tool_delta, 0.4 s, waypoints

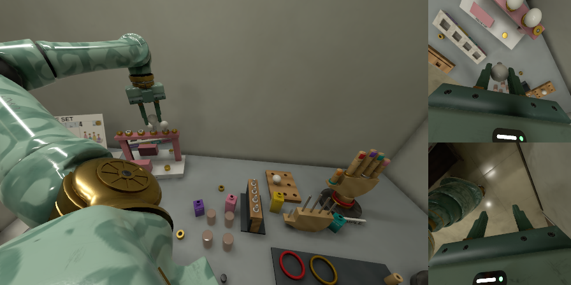R 416 421 -273, -1 100 0, 89 0 -46, 54. L -221 240 502, 1 100 0, 87 0 48, 34. Base. Head 58 34. Camera 565, 0 56 83, 100 0 0

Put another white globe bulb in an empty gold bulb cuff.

R500500500 L574462512500499432466 B500500500 E499500
